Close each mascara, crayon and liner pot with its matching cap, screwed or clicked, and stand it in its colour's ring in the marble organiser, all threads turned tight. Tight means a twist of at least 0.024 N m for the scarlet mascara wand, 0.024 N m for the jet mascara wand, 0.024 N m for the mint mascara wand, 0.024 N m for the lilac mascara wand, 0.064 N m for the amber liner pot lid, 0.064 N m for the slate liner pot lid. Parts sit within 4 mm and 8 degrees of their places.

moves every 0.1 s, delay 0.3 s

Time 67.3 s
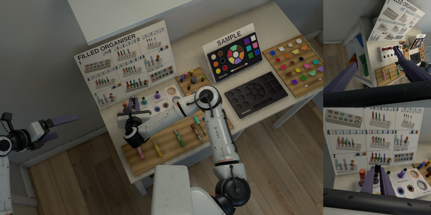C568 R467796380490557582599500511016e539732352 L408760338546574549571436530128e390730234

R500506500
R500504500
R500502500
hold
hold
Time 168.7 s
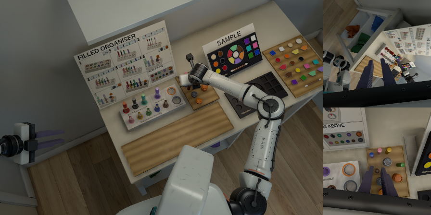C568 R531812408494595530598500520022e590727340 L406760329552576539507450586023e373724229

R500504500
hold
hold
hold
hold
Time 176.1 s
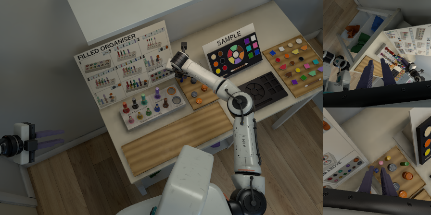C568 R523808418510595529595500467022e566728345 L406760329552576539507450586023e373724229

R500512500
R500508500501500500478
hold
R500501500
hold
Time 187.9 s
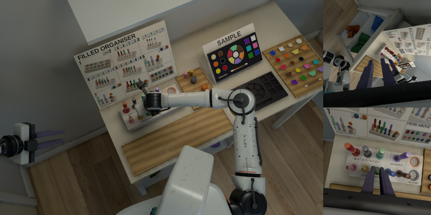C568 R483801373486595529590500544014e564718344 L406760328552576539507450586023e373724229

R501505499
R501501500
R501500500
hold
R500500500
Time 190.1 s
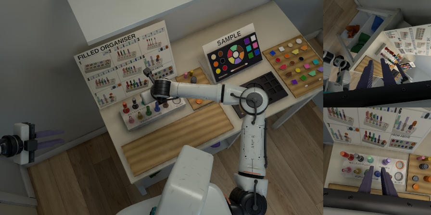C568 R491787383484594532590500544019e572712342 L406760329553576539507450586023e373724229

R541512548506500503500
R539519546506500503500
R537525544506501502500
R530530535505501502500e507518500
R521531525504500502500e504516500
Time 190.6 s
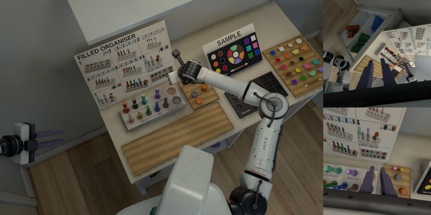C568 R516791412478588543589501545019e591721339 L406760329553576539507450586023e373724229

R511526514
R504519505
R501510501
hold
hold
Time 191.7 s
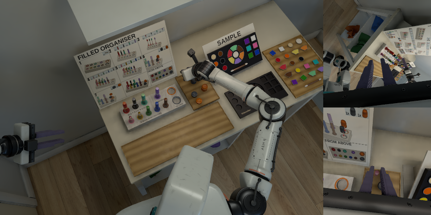C568 R527808425476585547590500544019e592730340 L406760329552576539507450586023e373724229

R500510499
R500508500
R500506500500500500481
hold
hold
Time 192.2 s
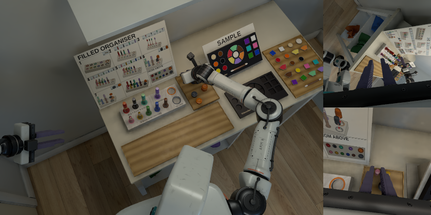C568 R527815425476585547590500544019e591734340 L406760329552576539507450586023e373724229

hold
hold
hold
R500498500
R500489500
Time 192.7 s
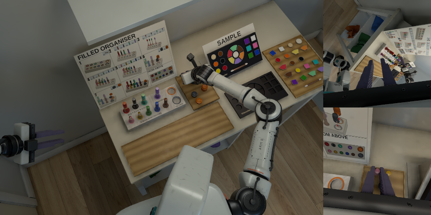C568 R527816425476585547590500544014e591734340 L406760329552576539507450586023e373724229

R498478498
R493464493
R486454487
R477452479e500472497
R470456472
R464463466
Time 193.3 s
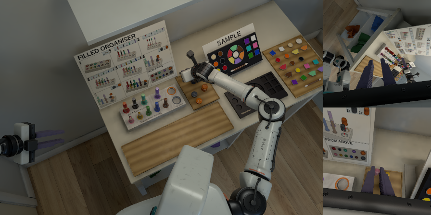C568 R525803423476585548590500544014e593727339 L406760329553576539507450586023e373724229

R461470463
R458476461
R457481459
R456486458
R455490457e467483502
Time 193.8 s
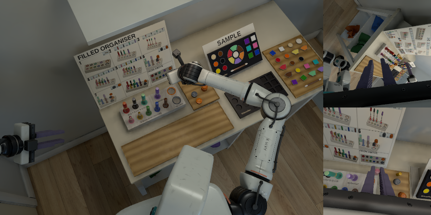C568 R508783407476585548590500544014e589716339 L406760329553576539507450586023e373724229

R454496457e463486502
R455501457
R456510458
R458517461
R467525469
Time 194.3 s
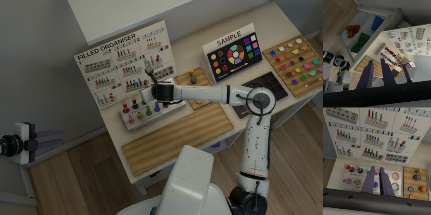C568 R484776384477585548590500544014e573708340 L406760329552576539507450586023e373724229

R478529479
R488526488
R495519495
R499510499
hold
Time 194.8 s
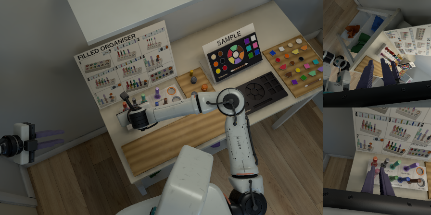C568 R464787365477585548590500544014e552711341 L406760329552576539507450586023e373724229

hold
R500502499
R500505499
R500507499
R500508500
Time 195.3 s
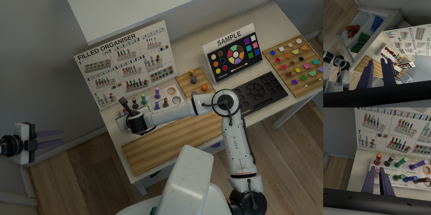C568 R463792364476585547590500544014e550713341 L406760329552576539507450586023e373724229

R500509500
R501512500
R502517499
R502522499
R502526498
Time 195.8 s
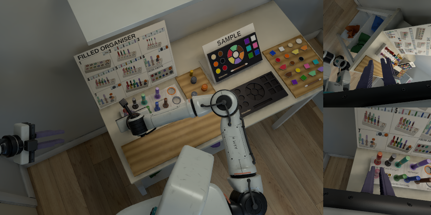C568 R462795364476584549590500544014e549715341 L406760329552576539507450586023e373724229

R500523500
R500508499
R501509499
R501510500
R501508500
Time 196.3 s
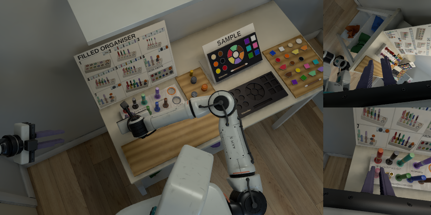C568 R463801364476584548590500544014e549718342 L406760329552576539507450586023e372724229

R501504499
R501500499
R501499499
hold
hold
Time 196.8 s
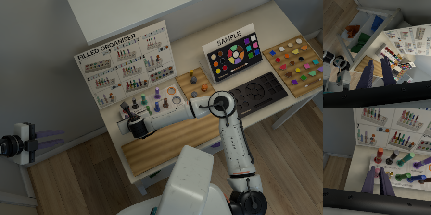C568 R463801364476584548590500544014e548718342 L406760329552576539507450586023e372724229

hold
R500499500499500500510
R500499500499500500508
hold
R500500499
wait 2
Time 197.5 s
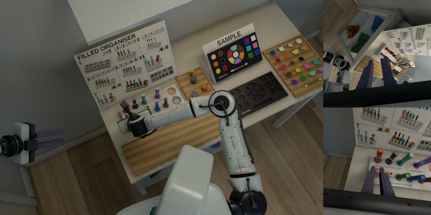C568 R463801364476585547590500544024e549718342 L406760329552576539507450586023e373724229

R501495498
R504486493
R509478492e509482497
R514475497
R523477510500502500500
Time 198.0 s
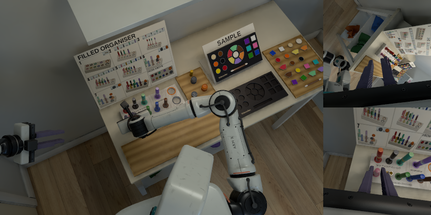C568 R464798362476585547590501544022e550716342 L406760329553576539507450586023e373724229

R535482527500504500500
R543488538500505499500
R547493543500505499500
R547498546500505500500
R546501547500505500500
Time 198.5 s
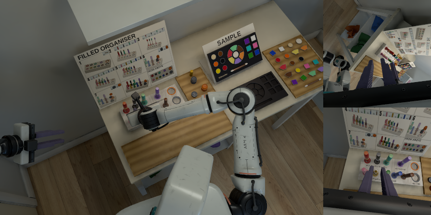C568 R479787371479585549592500540022e566710341 L406760329553576539507450586023e373724229

R546504546500506499500
R546507546500506499500e525507496
R545509546500505500500e521508496
R544511546501505500500
R543514546501505500500
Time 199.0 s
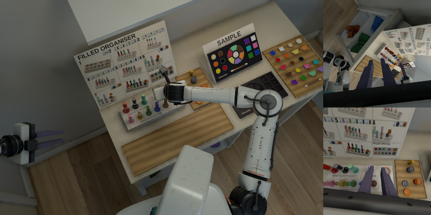C568 R505788397484585550595500530022e585714339 L406760329553576539507450586023e373724229

R542519545501505500500
R538523540501505500500
R530527532501504500500
R520526521
R510521511
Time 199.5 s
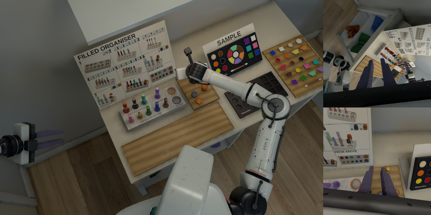C568 R527796420488585551597500522022e591720339 L406760329552576539507450586023e373724229

R503513504
R500506501
hold
hold
R499505500
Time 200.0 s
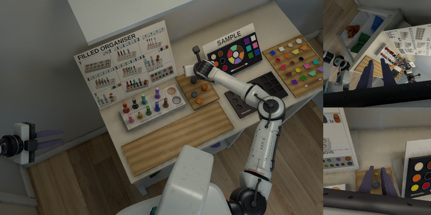C568 R535807428489585552598500520022e591728340 L406760329552576539507450586023e373724229

R500510500
R500513500
R500513500
R500513500
R500511500
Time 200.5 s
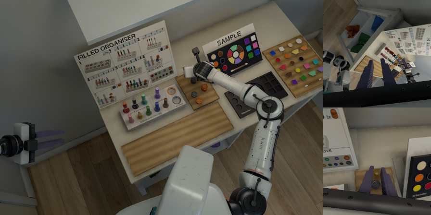C568 R535810428489585552598500520022e590729340 L406760329552576539507450586023e373724229

R500507500
R500505500500500500478
R500503500
hold
hold
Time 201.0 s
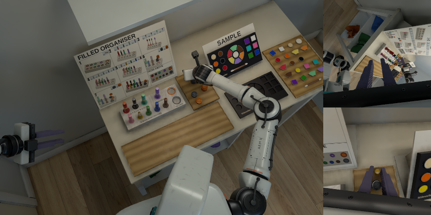C568 R534815428489585552598500520022e589732341 L406760329552576539507450586023e373724229

hold
hold
R500498500
R500489500e500491500
R498477498
R491463492
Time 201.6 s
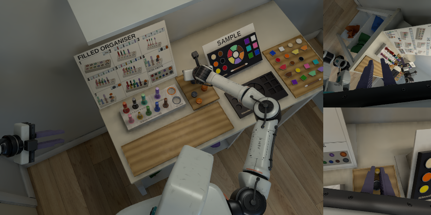C568 R534816428489585552598500520014e589732341 L406760329552576539507450586023e373724229

R484454484
R473454474499499499500
R464461466499498499500
R459470461499496500500
R456477458499495500500
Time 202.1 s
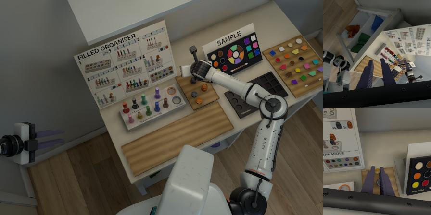C568 R529798423489584552598500520014e591724340 L406760329553576539507450586023e373724229

R454483456499495500500e482483501
R453488455499494500500e478485502
R453493455500493500500e474489503
R453497455500493500500e471491503
R453502456500493500500e468494503
